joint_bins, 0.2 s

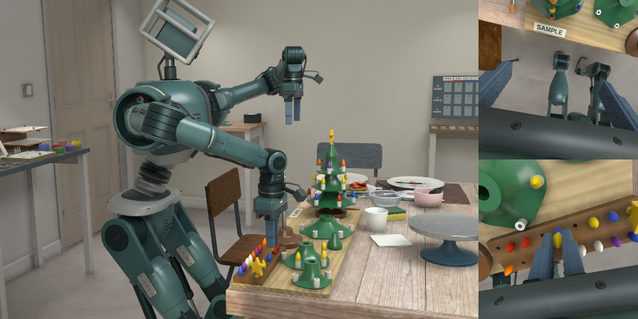R joints 99 56 -119 107 -92 68 -125, 431 -275 83, 0 0 -100, -8 -100 0, 12. L joints 111 55 -82 115 113 -107 65, 369 219 345, 0 -1 -100, 1 -100 1, 110. Torso joints 370. Base. Camera 787 -1558 535, -32 93 -18, 95 32 -2

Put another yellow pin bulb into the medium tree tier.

124 108 134 121 130 128 141 17 128 128 128 128 128 128 129 255 128 128 128 128
